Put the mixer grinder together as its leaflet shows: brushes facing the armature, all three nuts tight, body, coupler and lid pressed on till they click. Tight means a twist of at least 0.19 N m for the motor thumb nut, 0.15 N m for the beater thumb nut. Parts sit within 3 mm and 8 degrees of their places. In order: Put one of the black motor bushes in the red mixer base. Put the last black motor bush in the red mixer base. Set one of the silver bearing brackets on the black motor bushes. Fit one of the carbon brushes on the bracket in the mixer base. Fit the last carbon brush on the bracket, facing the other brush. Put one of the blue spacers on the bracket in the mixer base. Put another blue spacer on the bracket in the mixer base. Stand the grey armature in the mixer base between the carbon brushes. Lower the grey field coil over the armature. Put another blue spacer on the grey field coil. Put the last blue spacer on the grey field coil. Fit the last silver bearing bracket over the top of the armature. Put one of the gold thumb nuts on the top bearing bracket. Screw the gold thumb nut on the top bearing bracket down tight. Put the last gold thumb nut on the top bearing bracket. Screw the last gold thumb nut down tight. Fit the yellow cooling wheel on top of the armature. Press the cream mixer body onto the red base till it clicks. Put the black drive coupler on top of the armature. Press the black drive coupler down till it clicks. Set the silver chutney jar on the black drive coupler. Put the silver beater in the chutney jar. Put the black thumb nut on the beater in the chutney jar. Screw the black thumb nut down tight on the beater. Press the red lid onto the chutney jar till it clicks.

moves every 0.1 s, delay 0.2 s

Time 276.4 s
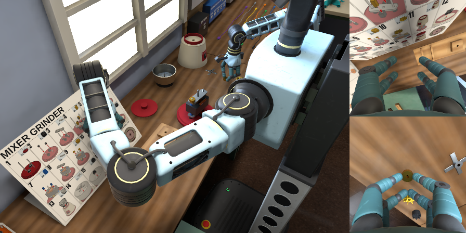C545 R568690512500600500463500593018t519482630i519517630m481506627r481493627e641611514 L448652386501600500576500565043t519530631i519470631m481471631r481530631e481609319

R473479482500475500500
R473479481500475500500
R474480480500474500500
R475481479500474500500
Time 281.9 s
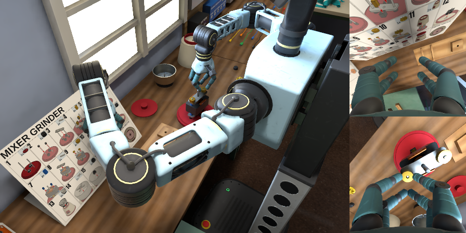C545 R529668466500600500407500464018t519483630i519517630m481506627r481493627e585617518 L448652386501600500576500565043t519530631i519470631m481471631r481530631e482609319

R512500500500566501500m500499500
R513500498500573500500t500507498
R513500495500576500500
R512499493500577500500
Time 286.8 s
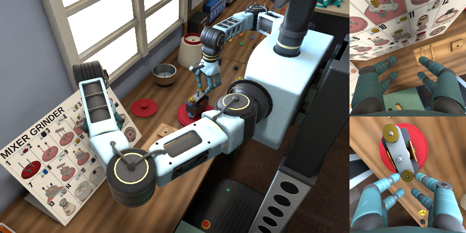C545 R535669465500600500440500580029t518477630i519522631m481516629r481484629e588620519 L448652386501600500576500565043t519530631i519470631m481471631r481530631e482609319

R489499503501422500500m500503501
R489500501500422500500
R491500499500437500500t500505500i500495500m500496500r500504500
R496500500500464500500t500506500m500495500e494495498
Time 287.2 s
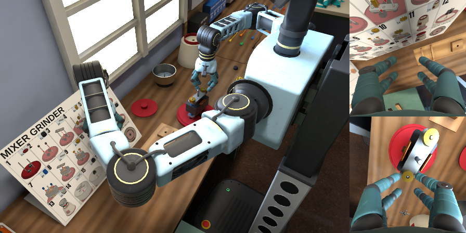C545 R532669467500600500400500507029t518477631i519523631m481521631r481479631e587619519 L448652386501600500576500565043t519530631i519470631m481471631r481530631e482609319

R501499500500500500500i500495500
R507499501500534501500t500503499i500496499m500497499r500503500
R511499500500558501500t500505498i500491497m500493498r500507498
R513500499500571501500t500508497i500486495m500489496r500511496
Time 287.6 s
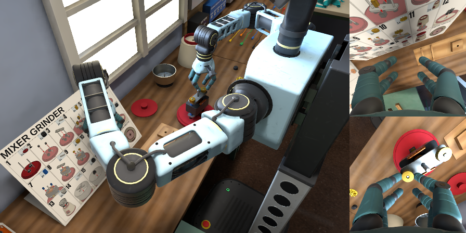C545 R530669466500600500404500472022t518482632i519520632m481517631r481482631e586618519 L448652386501600500576500565043t519530631i519470631m481471631r481530631e482609319

R513500497499576500500t500508497m500490496
R512500494499577500500t500509497i500485495m500492497r500508497
R511499492499578500500i500487495m500496499r500503499
R509499491500578500500t500508498i500488496m500499500r500501500
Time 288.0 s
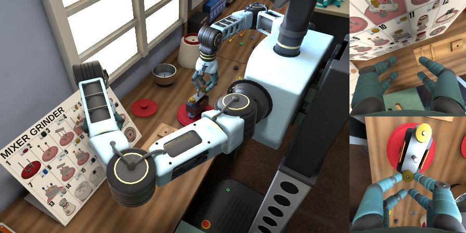C545 R533669466499600500411499545019t518483631i519518631m481508627r481492627e588619519 L448652386501600500576500565043t519530631i519470631m481471631r481530631e482609319

R506499489500578500500t500507498i500489497m500501501r500499501
R504499488500578500500t500506498i500490497m500502501r500498501
R503499490499563501500t500503499i500495499m500501500r500499500
R502499495500537501500t500501500i500500499m500499500r500501500
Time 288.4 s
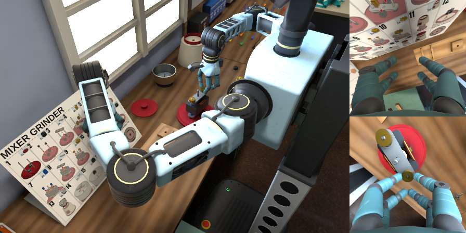C545 R536669463500600501475499597019t518482631i519518631m481507628r481492628e588621519 L448652386501600500576500565043t519530631i519470631m481471631r481530631e482609319

R501500500500501500500t500498500i500502500m500501500r500499500e501496502
R501500506500466500500t500496500i500504500m500504500r500496500
R500500509500442500500i500504500m500505500
R499499511500429500500i500503500m500507501r500494501
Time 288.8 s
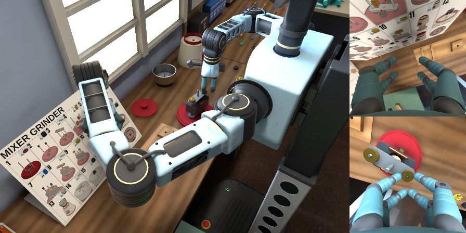C545 R536669461500600501510499599023t518481631i519520631m481508628r481491628e586622518 L448652386501600500576500565043t519530631i519470631m481471631r481530631e482609319

R496499511500424500500i500501500m500508502r500492502
R494499510500423500500m500509503r500492503
R492500508501422500500m500507502r500493502
R491500506501422500500m500505502
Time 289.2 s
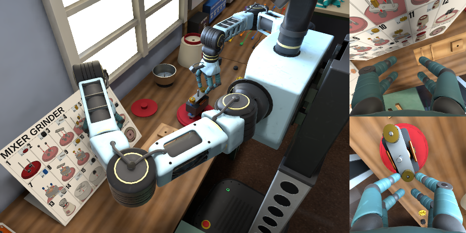C545 R535669465500600500440500580029t518478631i519523631m481515629r481484629e588620519 L448652386501600500576500565043t519530631i519470631m481471631r481530631e482609319

R489500503501422500500m500503501r500497501
R489499501500422500500
R491499499500437500500t501506500i500494500m500496500r500504501
R495499500500464500500m500495500r500505500
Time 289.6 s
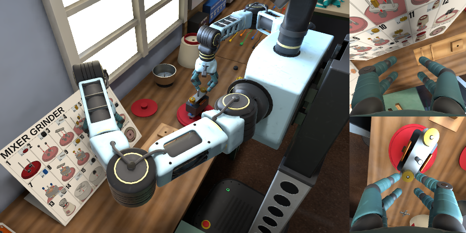C545 R532669467500600500400500507029t518478631i519523631m481521631r481479631e588618519 L448652386501600500576500565043t519530631i519470631m481471631r481530631e482609319

R501500500500499500500t500503500i500497500m500498500r500502500
R507500501500534500500t500503498i500494498m500494498r500506498
R511500500500558501500t500507497i500490496m500490496r500510496
R513500499500571501500t500508497i500488496m500488496r500512496
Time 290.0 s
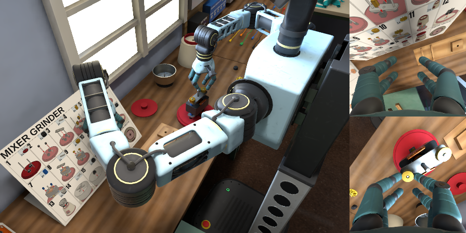C545 R530669466500600500404500472021t519481632i519519632m481518631r481482631e586618519 L448652386501600500576500565043t519530631i519470631m481471631r481530631e482609319

R513499497500576501500i500488496e507502502
R512499495499577500500t500508498i500487496m500494498r500506498e505503501
R511499492499578500500e501502500
R509500491499578500500t500507498i500488496m500499500r500501500
